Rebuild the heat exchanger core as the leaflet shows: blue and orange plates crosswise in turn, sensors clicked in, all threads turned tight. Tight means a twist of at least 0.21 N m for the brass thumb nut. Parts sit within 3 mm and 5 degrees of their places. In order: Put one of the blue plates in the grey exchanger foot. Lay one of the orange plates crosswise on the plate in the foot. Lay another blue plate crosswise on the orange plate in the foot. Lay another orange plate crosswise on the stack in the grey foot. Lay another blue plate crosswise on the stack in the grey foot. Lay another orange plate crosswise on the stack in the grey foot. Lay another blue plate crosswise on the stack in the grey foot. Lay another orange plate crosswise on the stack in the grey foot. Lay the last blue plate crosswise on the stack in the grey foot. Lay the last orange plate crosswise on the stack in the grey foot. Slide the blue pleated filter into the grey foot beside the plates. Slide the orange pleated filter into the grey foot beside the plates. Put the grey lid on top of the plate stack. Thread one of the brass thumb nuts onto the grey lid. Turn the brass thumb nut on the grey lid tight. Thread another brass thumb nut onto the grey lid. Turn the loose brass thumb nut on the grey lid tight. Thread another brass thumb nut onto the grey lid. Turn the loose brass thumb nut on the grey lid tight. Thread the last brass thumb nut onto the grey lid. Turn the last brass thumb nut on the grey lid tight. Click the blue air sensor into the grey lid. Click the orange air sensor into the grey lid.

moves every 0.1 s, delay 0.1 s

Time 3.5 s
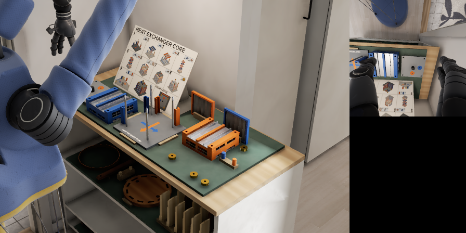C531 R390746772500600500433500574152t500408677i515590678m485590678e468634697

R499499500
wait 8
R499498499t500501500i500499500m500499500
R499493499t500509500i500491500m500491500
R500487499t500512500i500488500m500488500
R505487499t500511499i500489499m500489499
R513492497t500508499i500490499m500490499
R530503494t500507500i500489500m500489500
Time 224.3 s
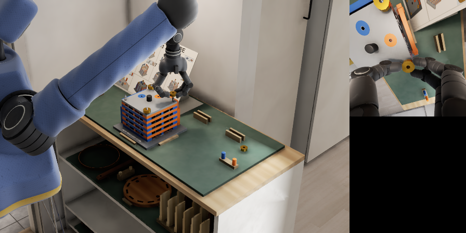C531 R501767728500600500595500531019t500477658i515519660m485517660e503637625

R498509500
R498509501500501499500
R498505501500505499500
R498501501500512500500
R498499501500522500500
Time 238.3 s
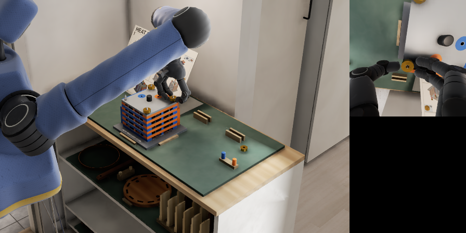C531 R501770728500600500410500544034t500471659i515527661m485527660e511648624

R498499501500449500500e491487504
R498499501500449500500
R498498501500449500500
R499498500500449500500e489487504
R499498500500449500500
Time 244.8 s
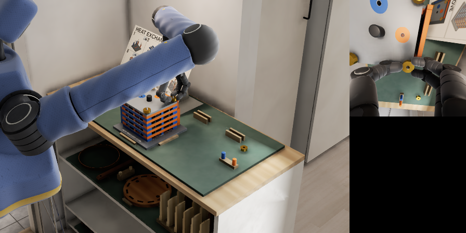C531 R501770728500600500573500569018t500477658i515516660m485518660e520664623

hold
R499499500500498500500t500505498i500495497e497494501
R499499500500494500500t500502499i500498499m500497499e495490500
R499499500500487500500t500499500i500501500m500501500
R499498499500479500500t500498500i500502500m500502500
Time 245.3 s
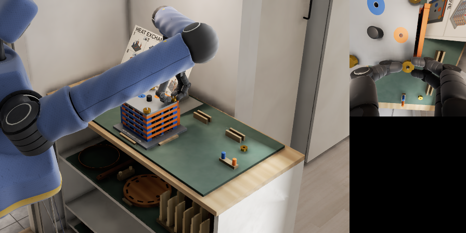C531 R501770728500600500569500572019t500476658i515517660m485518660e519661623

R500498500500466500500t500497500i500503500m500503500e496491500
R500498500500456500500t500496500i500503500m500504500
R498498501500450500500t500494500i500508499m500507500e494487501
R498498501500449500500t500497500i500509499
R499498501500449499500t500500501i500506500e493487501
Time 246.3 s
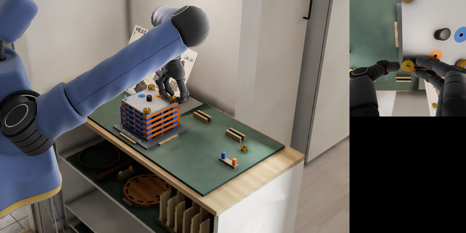C531 R501770728500600500423500564034t500471658i515527660m485527660e511647624

R499498501500449500500e490486504
R498499500500449500500
R498498500500449499500
R499499501500449499500e489486504
R499499501500449500500
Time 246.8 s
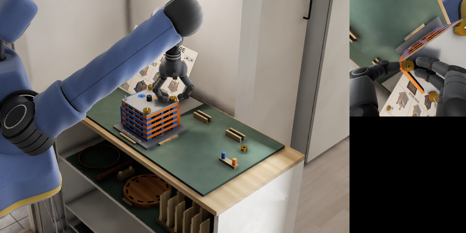C531 R501770728500600500403500477033t500471658i515527660m485527660e505640626

R498498501500450500500e488486505
R498498500500450500500
R498498500500449500500e487486505
R498499500500449500500
R498499501500449500500e486486507
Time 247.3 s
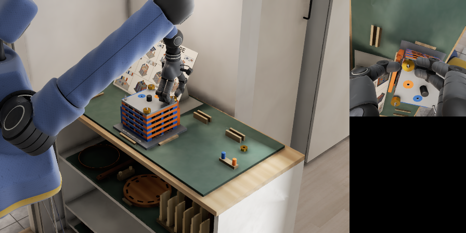C531 R501770728500600500469500405033t500471658i515527660m485527660e498631629

R499498500500448500500
R499498500500447500500
R498498500500447500500e484486508
R498499500500446500500
R499498501501447500500
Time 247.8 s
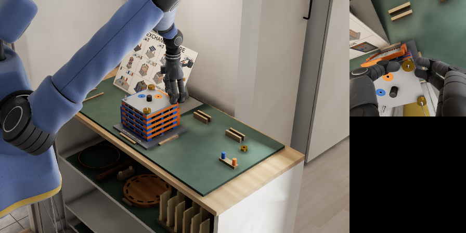C531 R501770728500600500552500414033t500471658i515527660m485527660e489623633

R499499500501447500500e483487509
R499498500500446500500
R498499500500446499500
R498499501500447500500
R499500500500448500500
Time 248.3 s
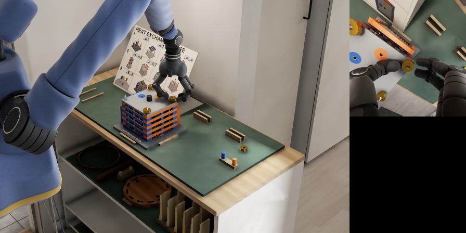C531 R501770728500600500600500495033t500471658i515527660m485527660e479616638

R500500500500462500500e486494510
R499500500500483500500
hold
hold
Rt500501500i500499500m500498499e507504498
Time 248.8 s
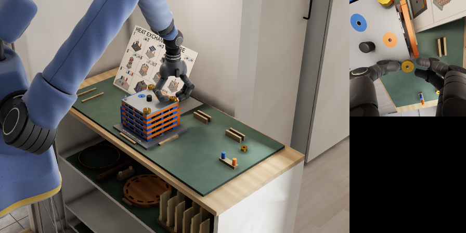C531 R501770728500600500593500538033t500471658i515527660m485527660e474614640

R498499501500502500500t500505500i500495500m500495500e511507496
R498499501500503500500m500495500e513508495
R498499500500503500500i500495500m500495500e513508495
R498499500500504499500t500498500i500495500m500495500e509506497
R499499500500505499500i500495500m500495500
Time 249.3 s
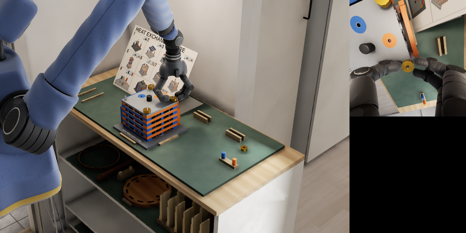C531 R500770728500600500594500534024t500475659i515522660m485522660e479616637

R499499501500511500500i500495500m500495500e511508497
R499499501500519500500i500501500m500495500e517512494
R498499500500533500500t500505499i500498499m500497499
R497500499500544500500t500509497i500496498m500495497
R497499500500551500500t500511495i500492496m500493495
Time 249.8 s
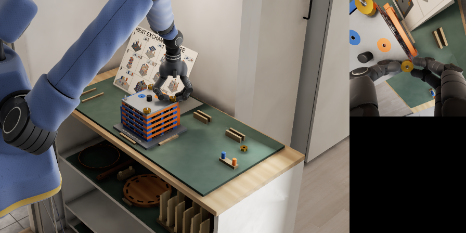C531 R501770728500600500600500497021t500474658i515518660m485518661e487621633

R498499501500552500500m500493495
R498499501500551500500t500510496i500490496m500491495e518516495
R498499501500552500500
R498499501500552500500
R498499501500552501500e516518496
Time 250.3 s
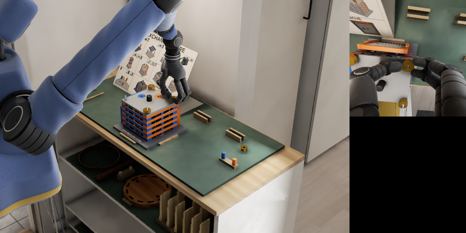C531 R501770728501600501556500417019t500477658i515519660m485518661e496629629

R498499501500551501500
R498499501500551500500
R498499501500552500500e516518497
R498499501500552500500
R498499501500552500500
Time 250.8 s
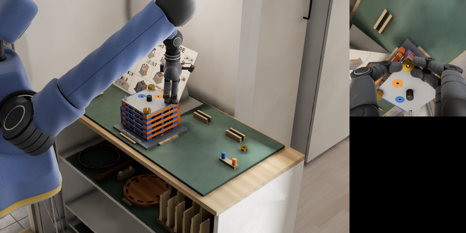C531 R501770728500600500466500406019t500477658i515519660m485517661e504637627

R498499501500552500500e514518497
R498499501500552500500
R498499501500552500500e512517497
R499499501501551500500
R499499501501551500500e511517496
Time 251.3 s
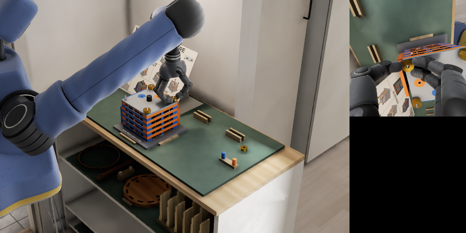C531 R501770728500600500402500481019t500477658i515519660m485517661e510646625

R498499501500552500500
R498499501500552500500e510516499
R498499501501551500500
R499499501501550500500e509515497
R499499500500549500500
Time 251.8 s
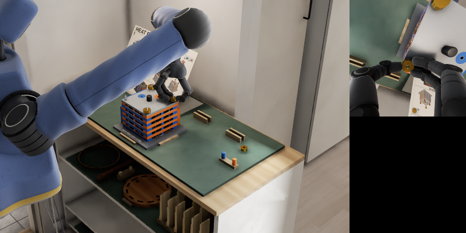C531 R501770728500600500426500568019t500477658i515519660m485517661e515653623

R499499501500549500500
R499499501500537500500
R499499501500518500500e503505500
hold
R498499501500500499500
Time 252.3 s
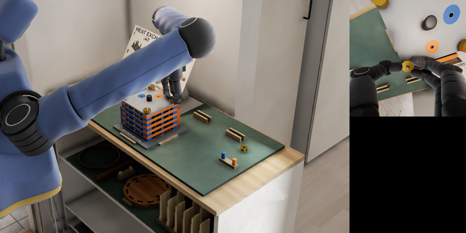C531 R501770728499600500469500595019t500477658i515518660m485517661e517657623

hold
hold
R499499500500512500500t500515493i500486492m500487492
R499499500500532500500t500516492i500484492m500485492
R499499500500534499500e504509500
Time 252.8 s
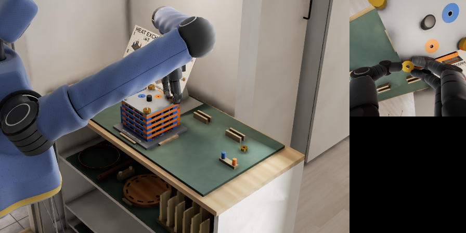C531 R501770728500600500490500599018t500477658i515518660m485517661e518659623

R499499501500519499500t500514494i500485493m500486493
Rt500515493i500485492m500486492
R499499500500501500500t500517492i500484491m500485491
Ri500483491m500484491
hold
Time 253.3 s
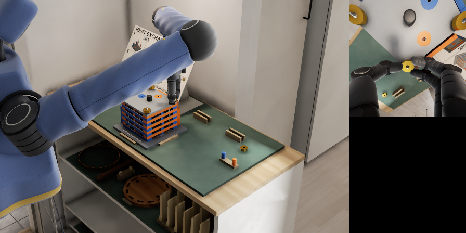C531 R501770728500600500507500600018t500477658i515518660m485517661e518660623

R499499501500509499500e495491502
R499499501500525499500e487475504
R499499500500537499500e490481503
R499499500500542500500e499498501
R499500500500542500500
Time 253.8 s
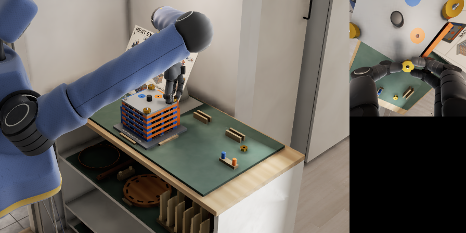C531 R500770728500600500543500590018t500477658i515517660m485517661e515654624

R499500500501542499500
R499500499500533499500e505510499
R499500499500518500500
hold
hold
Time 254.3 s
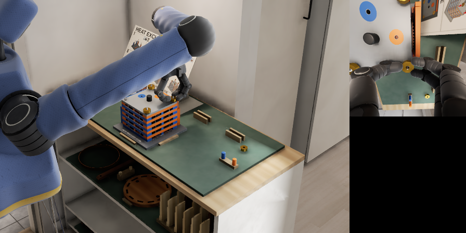C531 R500770729500600500582500557017t500477658i515516660m485518661e517657623

R499499499500498499500t500513494i500489494m500487493
R499499499500495499500t500504498i500496498m500495498
R499499499500489499500t500499500i500501500m500501500
R499499499500481500500t500498500i500502500m500502500
R499498499500467500500t500497500i500503500m500503500e496492501
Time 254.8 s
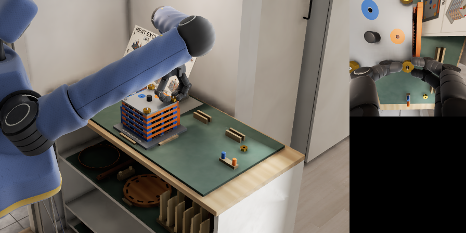C531 R501770728500600500575500566020t500476658i515517661m485519662e516656623

R499498500500456500500t500496500i500504500m500504500
R498498501500450499500t500492501i500510499m500509499e492486503
R499499501500450499500t500496500m500507499
R499498501500450500500t500499500i500505499e491487503
R499499500499450500500t500502500i500501500m500501499
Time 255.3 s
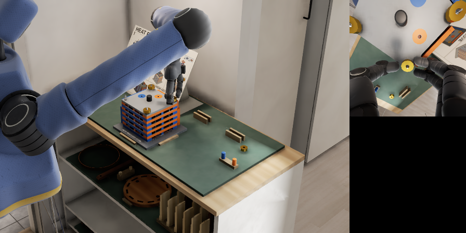C531 R501770728500600500503500600036t500469659i515527660m485527661e512649624

R499498500500450500500t500502500e491487503
R498498501500449500500
R498498501500450500500e491487504
R498500500500450500500
R499500500500450500500e490487504
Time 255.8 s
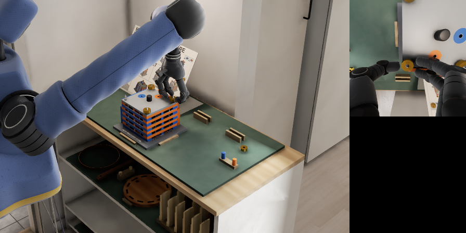C531 R501770728500600500422500563034t500471658i515527660m485527660e507641625

R499500500500453499500
R498499501500470499500
R498499501500488500500
hold
hold
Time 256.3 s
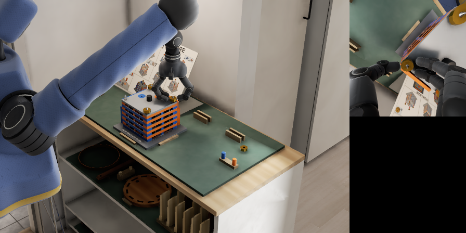C531 R501770728500600500401500514034t500471658i515527660m485527660e504638627

hold
hold
Rt500504500i500495500m500495500
hold
Rt500504500i500495500m500495500
Rt500498500i500495500m500495500
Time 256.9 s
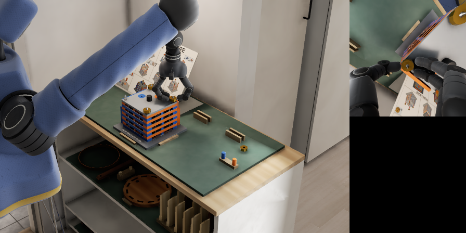C531 R501770728500600500401500514027t500474659i515523660m485523660e504638627

Ri500495500m500495500
Rt500498500i500495500m500495500
Ri500499500m500495500
Rm500495500
Rm500498500
Rt500508497i500494497m500496497
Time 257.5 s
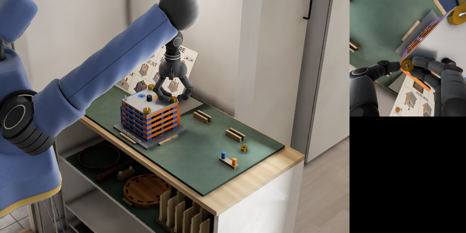C531 R501770728500600500401500514023t500473659i515519660m485516661e504638627

Rt500515493i500489494m500491494
Rt500519491i500485492m500486492
R499499500500512500500t500515493i500485493m500487493
R499499500500532500500t500516492i500484492m500486492e507510498
R499499500500535500500t500517492i500483492m500485492
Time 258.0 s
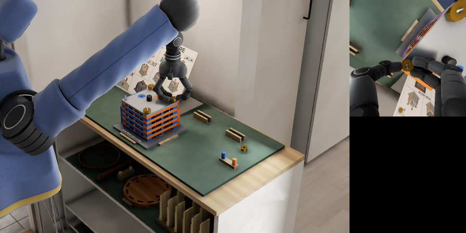C531 R501770728500600500406500534019t500476658i515519660m485516660e505640626

R499499500500520499500
Ri500483491m500484491
hold
R499499500500501500500
R499499500500513500500
R499499500500533500500
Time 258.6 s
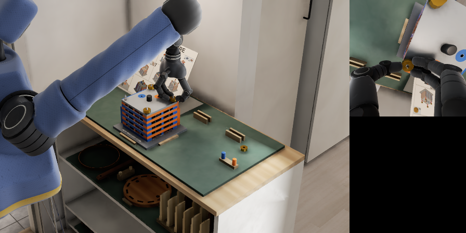C531 R501770728500600500413500550019t500477658i515519661m485517661e507641625

R499499500500536499500e509512499
R499499500500521499500
hold
hold
R500500501500521500500
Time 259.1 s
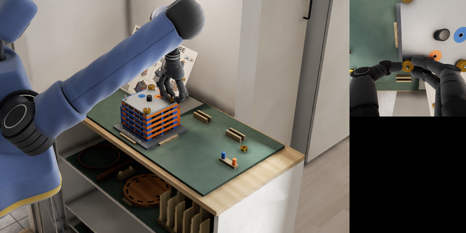C531 R501770728501600500438500578019t500477658i515517661m485518661e509644625

R500500501500539500500e509513498
R501500501500532500500i500486491m500481489
hold
hold
hold
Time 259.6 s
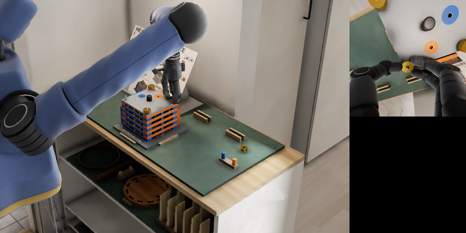C531 R500770728500600500470500595018t500477658i515516661m485519661e511647625

R501500501500521500500
R501500501500539500500e508513498
R501500501500533500500
R501500500500515500500
hold
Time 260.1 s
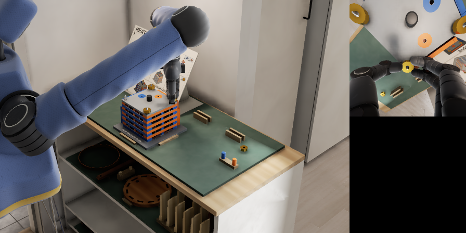C531 R500770728500600500507500600018t500477658i515516661m485519661e513650624

hold
R501500500500521499500
R501500500500540499500e508513498
R501500500501533500500
R502500499500514500500t500515493m500478488
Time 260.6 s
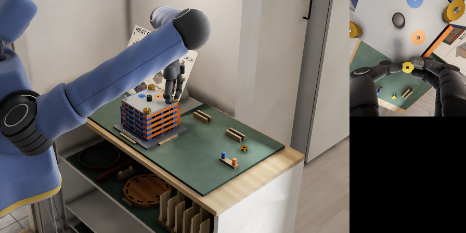C531 R500770729500600500542500591017t500477658i515513661m485520661e515653624

R502499499500504500500
R502499499
Rt500513494i500492494m500483491
Rt500505498i500497498m500493497
R502498499t500499500i500501500m500501500
R502497499t500498500i500502500m500502500
R502496499t500496500i500504500m500502500
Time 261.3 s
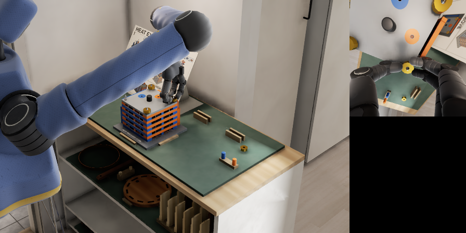C531 R500770728500600499545500590018t500477658i515513660m485521662e515654624

R502490499t500495500i500505500m500503500
R503483499t500491501i500517499m500509499
R505479497501495500500t500495500i500518498
R508481495500488500500m500505499e493485491
R518488490500476500500i500504500m500501499e490479490
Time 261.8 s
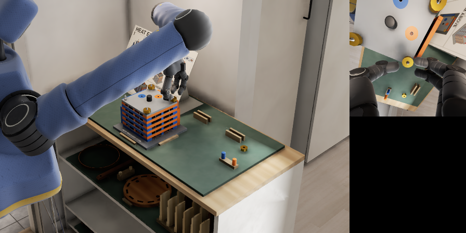C531 R502764727500600501541499591039t500468658i515530659m485530661e513649621

R528494485499464500500t500501501i500498501e492482486
R533498481500458500500e496489482
R534500480500458500500e498492483
R534498480500458499500e497491485
R533498481500458499500e497492488
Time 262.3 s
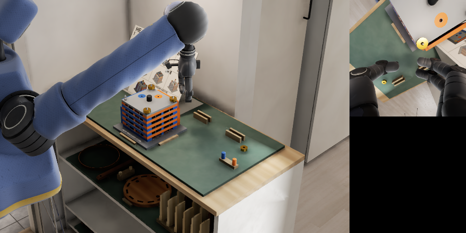C531 R518762719500600500476500597038t500469659i515530660m485530660e510641612

R533498481500458500500e496493489
R534498481499458500500e496492491
R534499481500458499500e495492493
R533498481500457499500
R533499480500457499500
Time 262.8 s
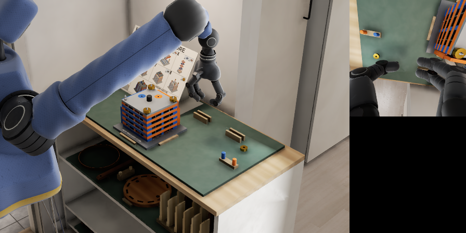C531 R537762709499600500415499553038t500469659i515530660m485530660e507636607

R534499481500457499500e495493499
R535503480500456499500e495493502
R535516480499455499500
R537531479500454499500
R536546480500456499500
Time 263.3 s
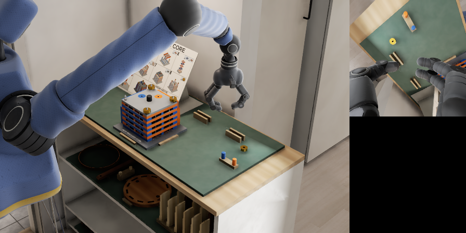C531 R555767698499600500403499475038t500469659i515530660m485530660e506635608

R533555480500459499500e523534504
R525558485500468499500e531548496
R516557489500479499500e535557488
R506541495500490498500e526545489
R500524498e516530493
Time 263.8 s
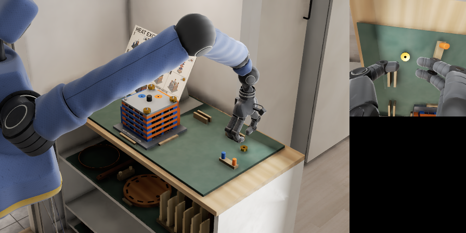C531 R570797690499600500433499426038t500469659i515530660m485530660e519656606

R497508501
R497501501500500500500
hold
hold
hold
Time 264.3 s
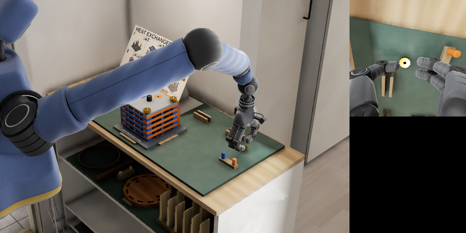C531 R570799690500600500433500426038t500469659i515530660m485530660e521659605

hold
R500505505e507515501
R502511508e512526500
R502516506e514532498
R500515503e511528496
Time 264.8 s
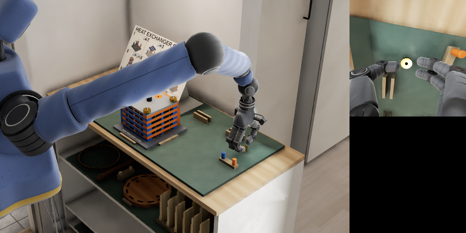C531 R571804692500600500433500426038t500469659i515530660m485530660e524666604

R498509501e507519496
R498501500
hold
hold
Rt500504500i500496500m500496500
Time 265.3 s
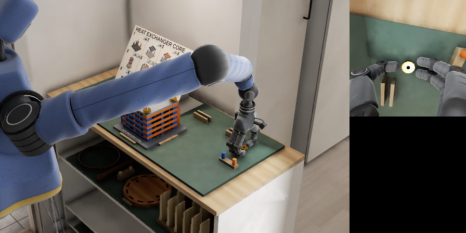C531 R571806692500600500433500426038t500469659i515530660m485530660e526670603

Ri500495500m500495500
Rt500504500i500495500
Rt500503500i500495500m500495500
Rt500503500i500495500m500495500
Ri500495500m500495500
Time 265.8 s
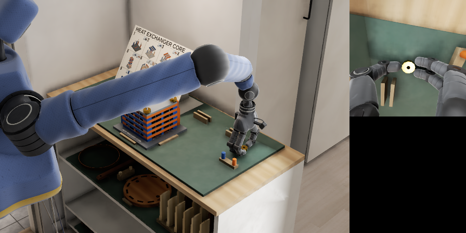C531 R571806692500600500433500426026t500474659i515523660m485523660e526670603

Rt500503500i500495500m500495500
Rt500504500i500499500m500495500
Rt500499500i500501500
Rt500501499i500498499m500499500
Rt500504497i500495498m500498498
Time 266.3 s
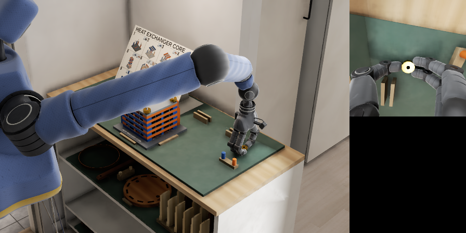C531 R571806692500600500433500426022t500475659i515521660m485519660e526670603

Rm500497498
hold
Rt500504498e503507498
R498497500e504510496
R499496500t500505498i500495498m500496498e504511495
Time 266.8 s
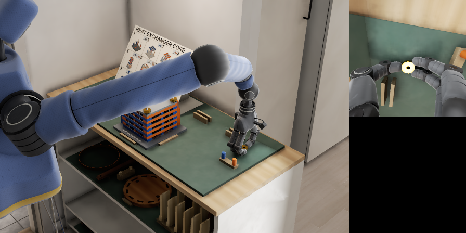C531 R571806693500600500433500426020t500477658i515519660m485519660e526672602

R499495501e504511496
R498491501t500506498m500495498e503508496
R497485501500499500500i500495498e502506494
R493468502500496500500e499496493
R485452505500490500500i500494498
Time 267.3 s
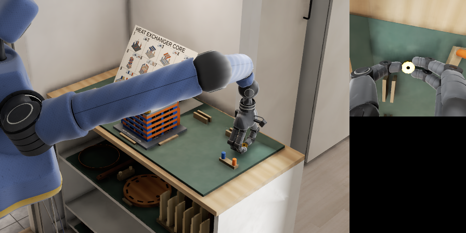C531 R570801693500600500434500425019t500477658i515519660m485518659e527673598

R468440510500479500500m500495498
R453437515499469500500t500507497i500493497m500494498
R443436519499462500500
R440441519499459500500e476454507
R439456519499458501500e477461508
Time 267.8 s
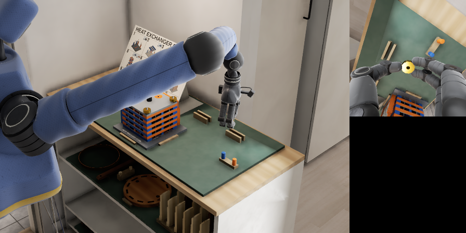C531 R547768700502600501485501401019t500477658i515518660m485518660e517650597

R439471519499458501500e481470511
R439486519499457502500e485479514
R439494520499457502500e488483516
R439499519500458501500e489486519
R439498519500459501500e488486519
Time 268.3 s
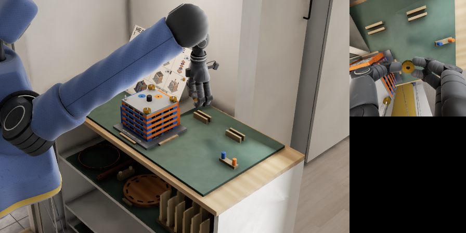C531 R515761709501600500558499418019t500477658i515518660m485518660e508637604

R438499519500458501500e488487522
R438499520500457501500e487487525
R438499520500457501500e486487526
R438500519500458501500e484488528
R439499519500459501500
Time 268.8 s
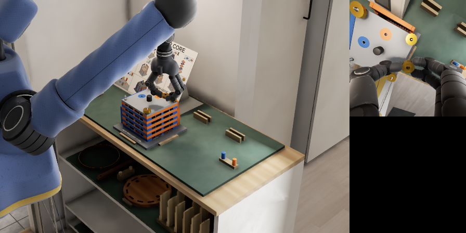C531 R484761718501600500598499481019t500477658i515518660m485518660e499628618

R439499519500458501500
R441499518500460501500e475484531
R447500517500464501500e473483529
R462504512500474501500e483493522
R478509507500486501500
